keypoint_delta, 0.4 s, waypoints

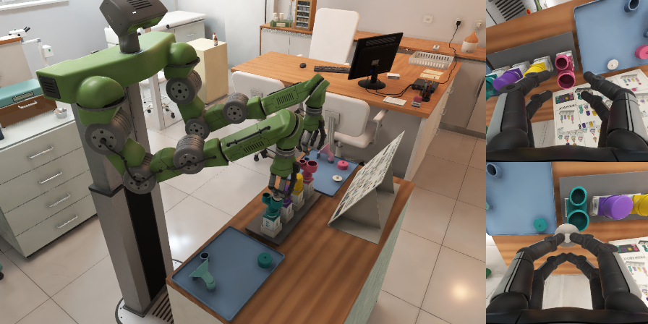R 124 719 915, -1 100 -1, 61 1 79, 6, tips 18 -10 146, 18 12 147, -18 5 146, -18 -6 145. L 258 710 1189, 0 100 -1, 78 0 63, 49, tips 18 33 146, 18 -32 146, -18 -32 146, -18 32 146. Base. Camera 952, 0 55 84, 100 1 0

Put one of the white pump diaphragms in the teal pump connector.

R511503522505500504497500495t500509496i500486494m500490495r500510495 L500500499496500498503500503t500500500i500500500m500500500r500500500 B500500500
